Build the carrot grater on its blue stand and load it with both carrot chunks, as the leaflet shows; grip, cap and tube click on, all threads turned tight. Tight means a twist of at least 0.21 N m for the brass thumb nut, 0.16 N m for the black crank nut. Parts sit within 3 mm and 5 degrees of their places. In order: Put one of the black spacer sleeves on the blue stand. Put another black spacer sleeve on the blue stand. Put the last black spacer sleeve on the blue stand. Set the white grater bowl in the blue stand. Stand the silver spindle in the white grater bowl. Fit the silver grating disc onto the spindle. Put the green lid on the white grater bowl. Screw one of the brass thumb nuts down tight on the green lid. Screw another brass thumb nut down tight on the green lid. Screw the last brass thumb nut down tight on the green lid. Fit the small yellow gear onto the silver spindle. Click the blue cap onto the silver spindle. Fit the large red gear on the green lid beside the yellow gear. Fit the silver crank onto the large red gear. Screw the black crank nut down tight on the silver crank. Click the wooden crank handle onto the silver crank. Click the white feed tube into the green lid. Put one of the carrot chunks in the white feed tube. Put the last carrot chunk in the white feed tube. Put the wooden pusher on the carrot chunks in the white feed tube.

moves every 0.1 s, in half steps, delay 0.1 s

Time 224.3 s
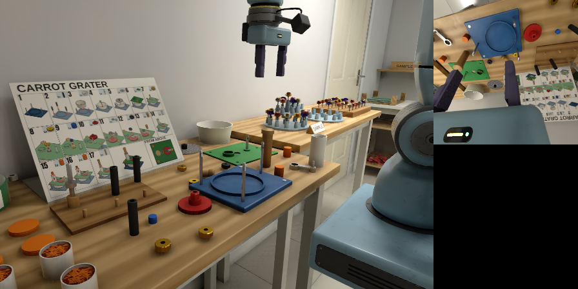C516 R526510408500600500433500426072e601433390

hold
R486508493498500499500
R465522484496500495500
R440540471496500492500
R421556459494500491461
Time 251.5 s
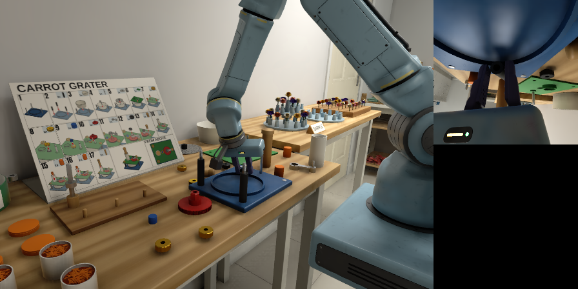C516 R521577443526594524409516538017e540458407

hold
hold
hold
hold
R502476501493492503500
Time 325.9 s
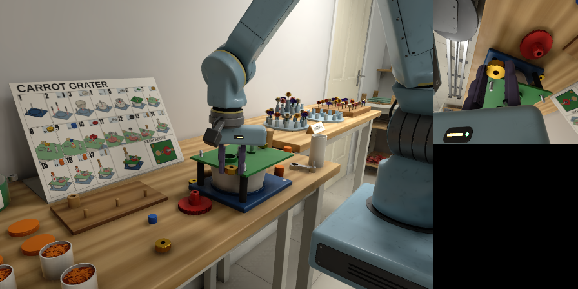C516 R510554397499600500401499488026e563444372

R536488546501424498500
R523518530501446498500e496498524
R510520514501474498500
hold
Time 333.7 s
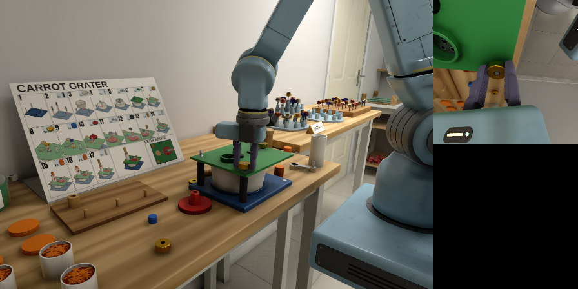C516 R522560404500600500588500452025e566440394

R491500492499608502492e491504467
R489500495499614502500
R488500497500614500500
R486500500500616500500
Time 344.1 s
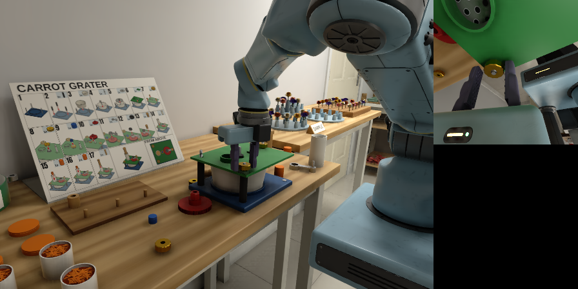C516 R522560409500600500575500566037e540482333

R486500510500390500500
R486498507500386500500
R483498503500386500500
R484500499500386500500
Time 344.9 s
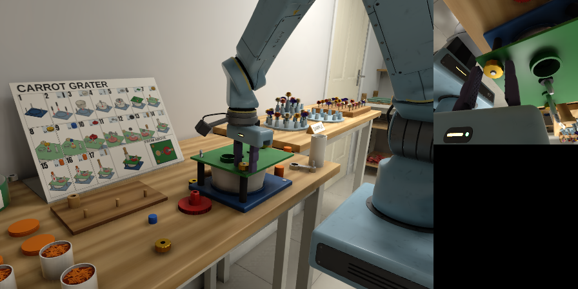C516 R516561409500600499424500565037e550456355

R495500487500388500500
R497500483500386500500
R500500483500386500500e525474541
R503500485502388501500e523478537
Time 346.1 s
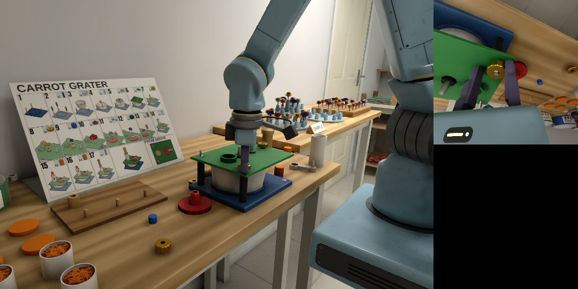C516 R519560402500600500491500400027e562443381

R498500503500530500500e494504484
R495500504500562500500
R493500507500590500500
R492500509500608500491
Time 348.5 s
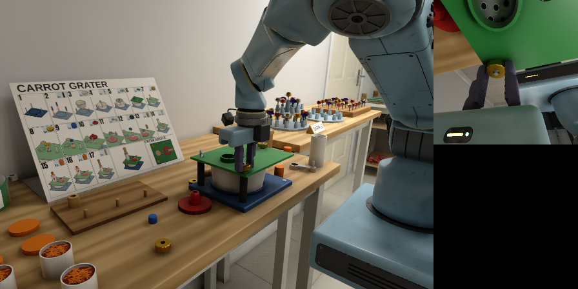C516 R522561408500600500574500568026e541481333

hold
R499498502500504500513
hold
hold
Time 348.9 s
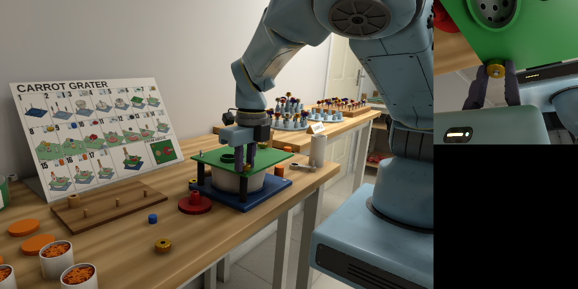C516 R522561408500600500574500567034e541481333

R500500500
hold
hold
R503478502
R503460502500498500500
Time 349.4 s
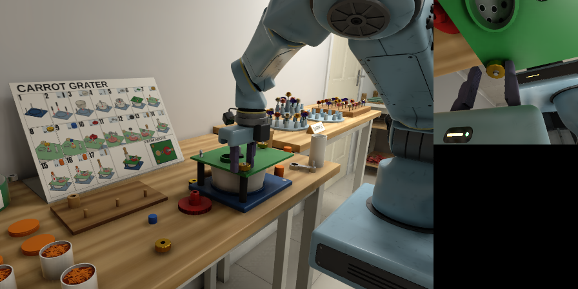C516 R522560408500600500575500566039e542480333

R494460491500488500500
R477470480500476500500
R465482467500462500500
R453492459500450500504
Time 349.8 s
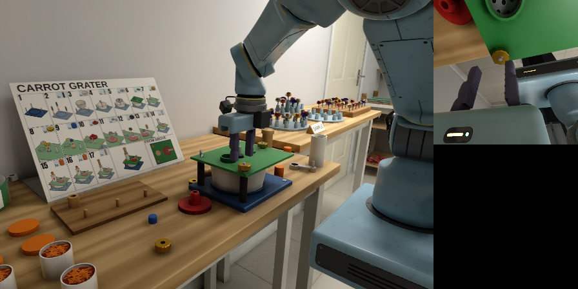C516 R519552406500600500566500575039e548474332

R440506445500436500500
R430520436500422500500
R421530427500414500500
R418536425502410501500
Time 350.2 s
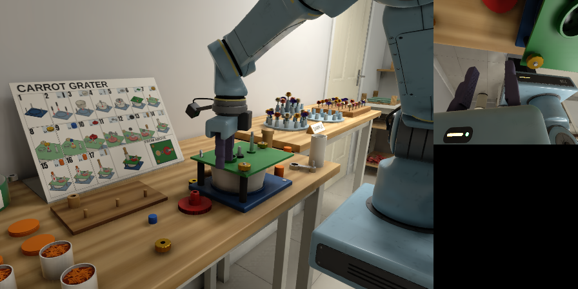C516 R505555393500600500519500598043e550473331

R420542429502414501500
R422546430500416500500
R423550431500418500500
R433550438499426502500
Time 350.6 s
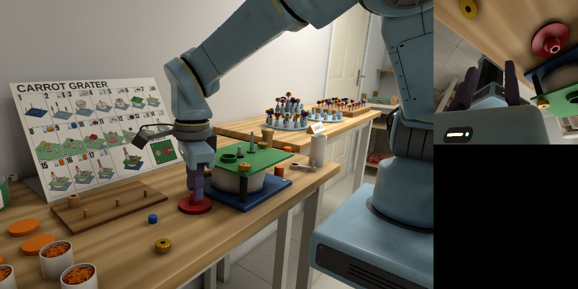C516 R487564378500600500456500590043e545477331

R449542454499442502500
R464530471500462500500e479526498
R482516483500480500500
hold
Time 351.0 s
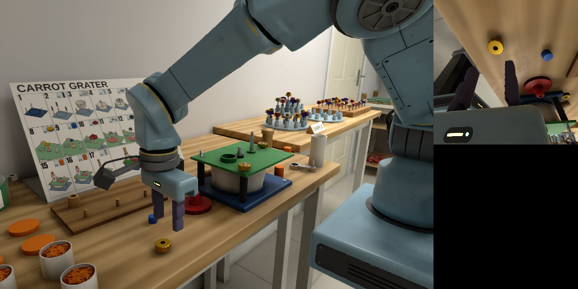C516 R477573368500600500425500566043e541482332

hold
hold
hold
R494502501500488500500
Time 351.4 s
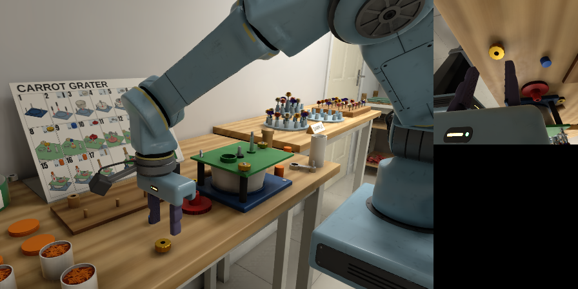C516 R477573368500600500425500566043e541482332

R492506502501474498500
R496530499501476498500
R502552497500486500500
R503552495500494500500
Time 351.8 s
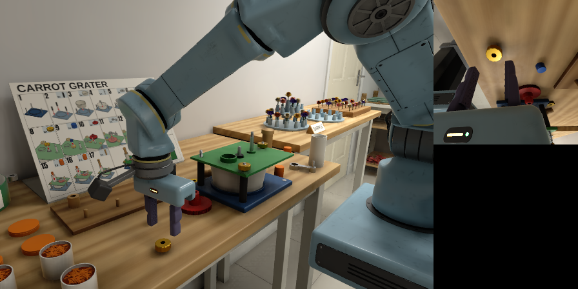C516 R476577368501600500416501554043e538484333

R504536498
R503518499
hold
R500500500
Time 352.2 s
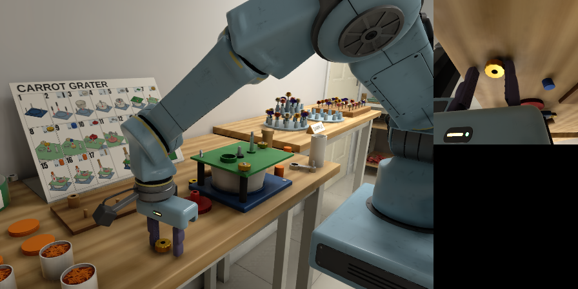C516 R477584368501600500415500553043e537487332

R501500498500500500476
hold
hold
hold
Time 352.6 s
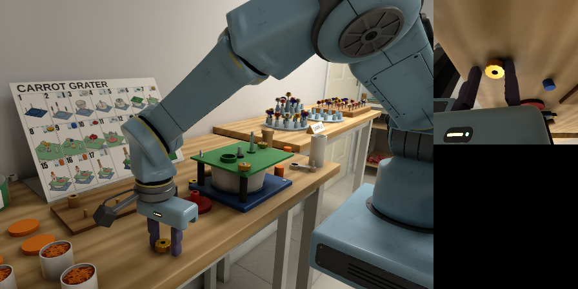C516 R477584368501600500415500553027e537487332

hold
hold
hold
hold
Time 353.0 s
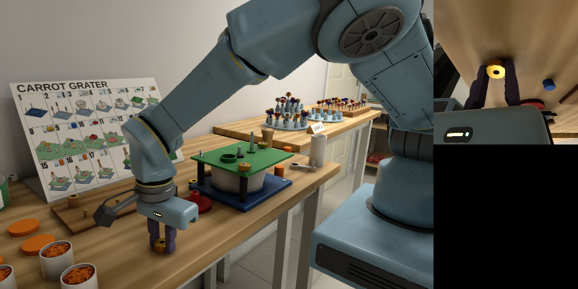C516 R477584368501600500415500553025e537487332

R500500500500500500491
hold
hold
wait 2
R503482509500492500500
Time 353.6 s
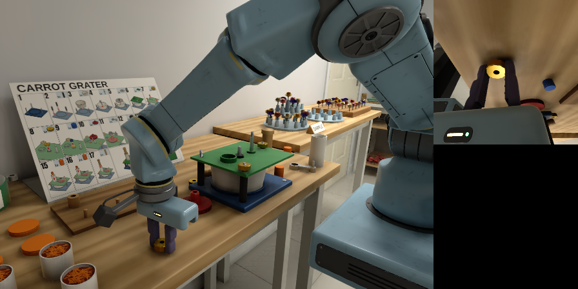C516 R477584368501600500415500553025e537487332

R506462523500482500500
R513448552500466500500
R518444577500448500500
R522442592499438497500
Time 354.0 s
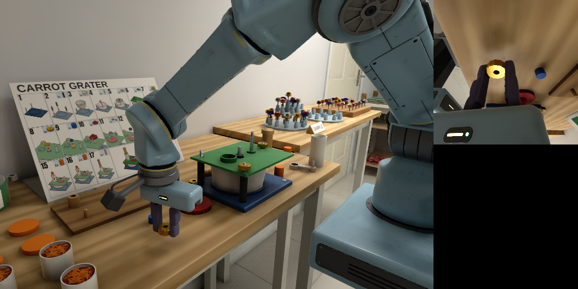C516 R479575375500600500406500535025e538476342

R524440601501432498500
R525444599500432500500e512440585
R527444600500430500500
R526448602501430498500
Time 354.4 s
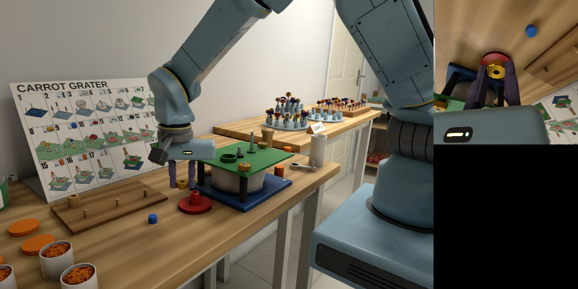C516 R485563397500600500401500485025e541462361

R526450604501426498500
R524460601501430498500
R522474592500434500500
R517498567500452500500
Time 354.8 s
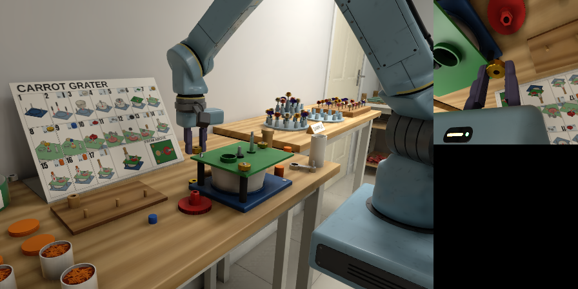C516 R490553419500600500423500436025e544454381

R510516543500470500500
R505518518501486498500
hold
hold
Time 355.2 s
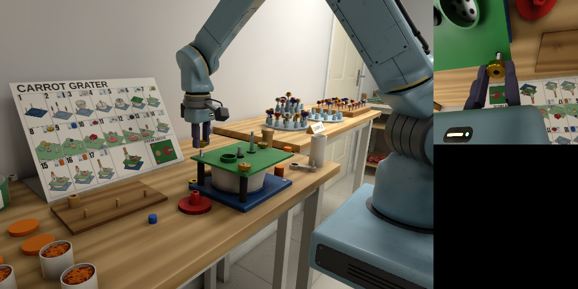C516 R492555427501600500437500422025e543454386

hold
R497504501501500503500
R497510498
R497512498
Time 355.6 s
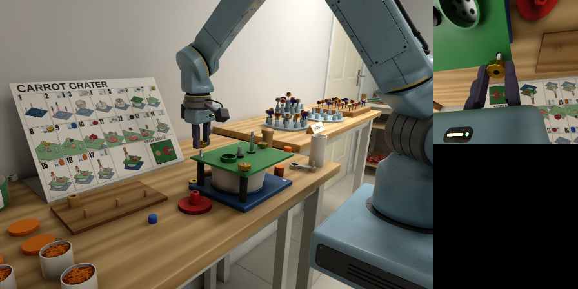C516 R492556427500600500437500422025e543454386

R498512499
hold
hold
hold
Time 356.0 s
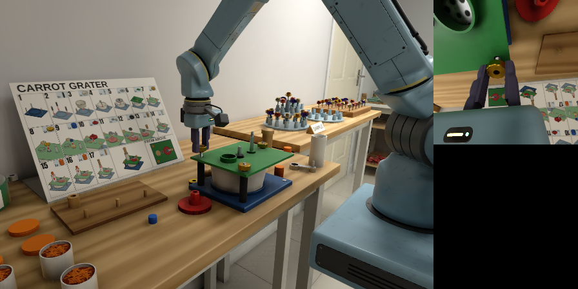C516 R492558427500600500437500422025e542455386

R500510500
R500518500500504500500e486512493
R498514503500528500500
R496504507501558498500
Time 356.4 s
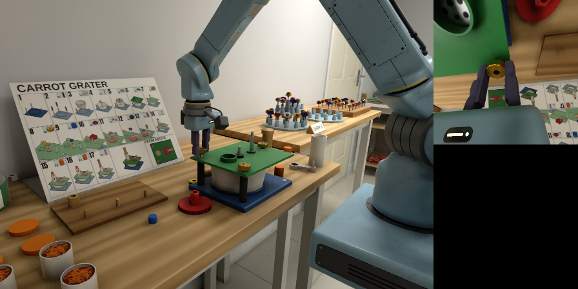C516 R492560427500600500434500425025e540457384

R496502509500586500500
R497502512502604501500
R498500513500614500500
R501500513500614500500e471536457
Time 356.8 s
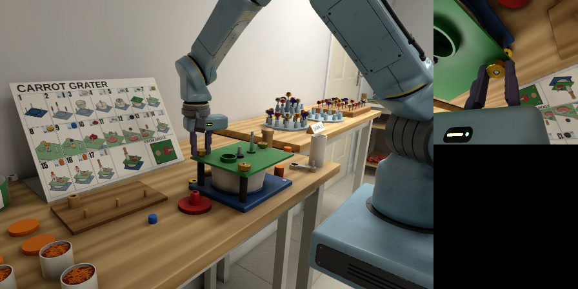C516 R491560428500600500402500482025e535462377

R504500512502618501500e469542453
R505500511502618501500e471542457
R508500510500616500500e475544459
R509498508500614500500e475546459
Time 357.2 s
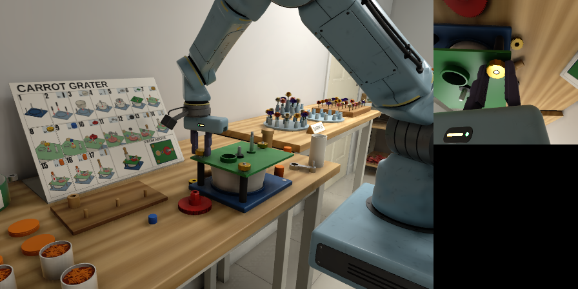C516 R492560431501600500423501564025e529471368

R509498504502616501500
R511498502502614501500
R510498499500616500500
R509498497502616501500
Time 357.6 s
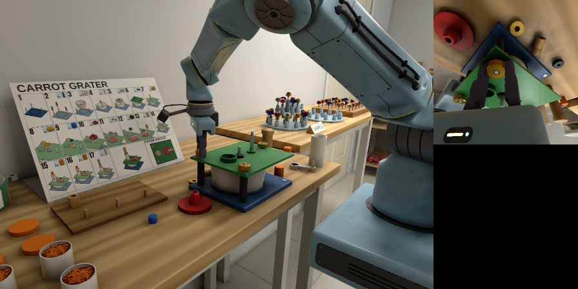C516 R495560432501600499500501600025e524482360

R509496494502614501500
R507496490499614502500e481564463
R505496489501614503500
R502496487502614501500
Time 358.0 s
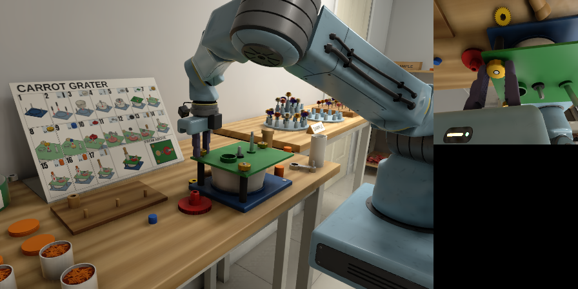C516 R497561431501600499576500565025e520495352

R500496486499618502500
R497496486501612503500
R496494488501588503500e485578483
R494494491501558503500e485578490
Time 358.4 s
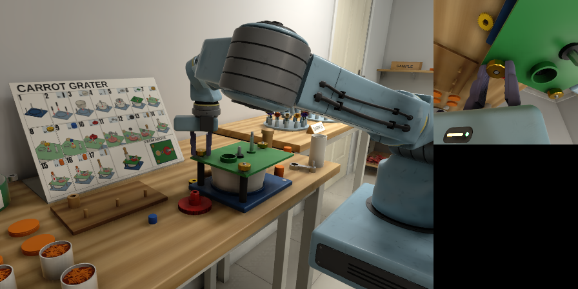C516 R498561428500600499599499488025e517511348

R494494494502532501500e492548494
hold
hold
hold
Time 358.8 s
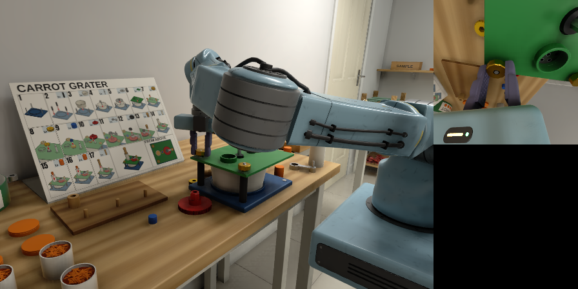C516 R497561428501600499594499467025e515517347

R499494497501498503512e500504500
R501494498502494501500e499512497
R503496502502468501500e500502500
R506502509501440498500e504468505
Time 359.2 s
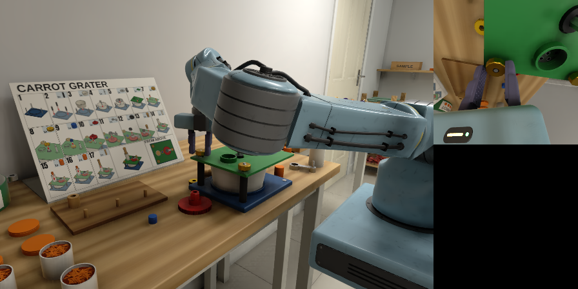C516 R498560428500600500596500471037e515518347

R504502515501416498500
R502500516500398500500
R496500517500390500500
R492500516500386500500
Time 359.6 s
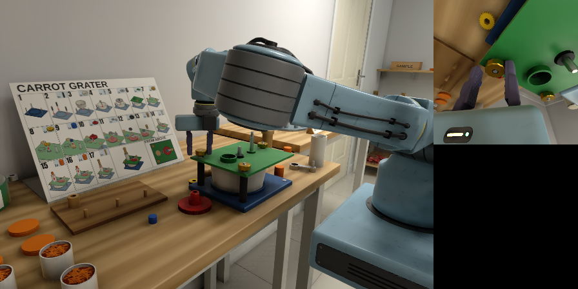C516 R498560430500600500593500537037e517505350

R489500512501388498500
R489498509501390498500
R487498505500390500500
R483500503500388500500e517444528
